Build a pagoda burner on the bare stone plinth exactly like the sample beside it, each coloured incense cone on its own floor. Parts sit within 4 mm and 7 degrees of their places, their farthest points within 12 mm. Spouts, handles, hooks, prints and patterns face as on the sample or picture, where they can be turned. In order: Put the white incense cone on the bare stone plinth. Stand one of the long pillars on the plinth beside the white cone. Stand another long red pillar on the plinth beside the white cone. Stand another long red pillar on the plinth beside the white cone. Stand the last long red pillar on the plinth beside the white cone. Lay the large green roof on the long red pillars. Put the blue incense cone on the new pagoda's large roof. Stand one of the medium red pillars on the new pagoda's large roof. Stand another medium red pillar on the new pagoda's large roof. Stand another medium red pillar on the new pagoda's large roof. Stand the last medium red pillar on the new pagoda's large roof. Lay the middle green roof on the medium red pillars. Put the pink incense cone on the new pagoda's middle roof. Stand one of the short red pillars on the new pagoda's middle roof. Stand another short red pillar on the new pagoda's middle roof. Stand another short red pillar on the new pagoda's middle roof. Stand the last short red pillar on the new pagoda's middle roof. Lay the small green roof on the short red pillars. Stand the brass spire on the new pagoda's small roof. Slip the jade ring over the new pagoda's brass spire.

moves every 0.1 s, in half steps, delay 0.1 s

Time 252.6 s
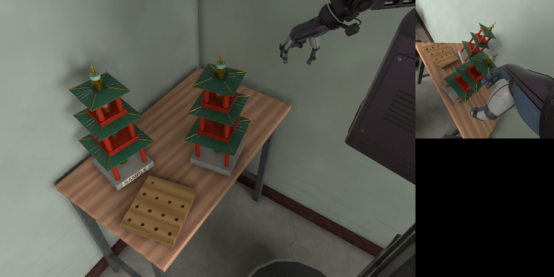C548 R559623431498600500402498518049t512508604i520570605m505570605r492534555l482533550e649579435

hold
hold
hold
hold
hold
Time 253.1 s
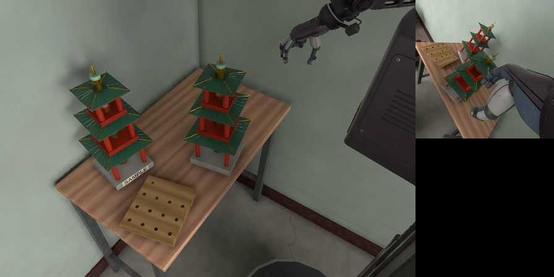C548 R560623432498600500402498518049t512508604i520570605m505570605r492534555l482533550e650578435

hold
hold
hold
hold
hold
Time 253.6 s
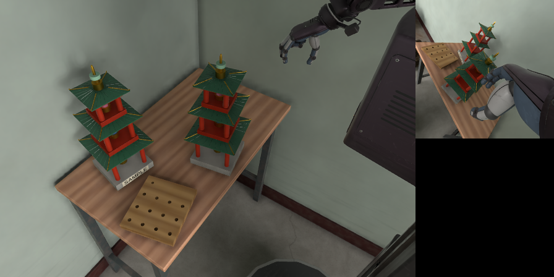C548 R559623432498600500402498518049t512508604i520570605m505570605r492534555l482533550e650578435

hold
hold
hold
hold
hold
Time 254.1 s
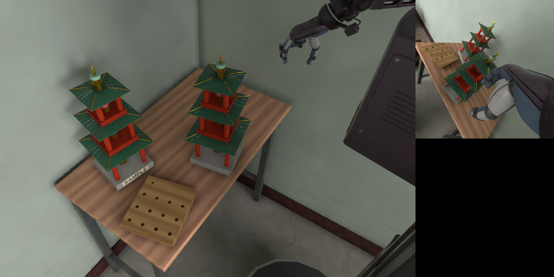C548 R559623432498600500402498518049t512508604i520570605m505570605r492534555l482533550e649578435

hold
hold
hold
hold
hold
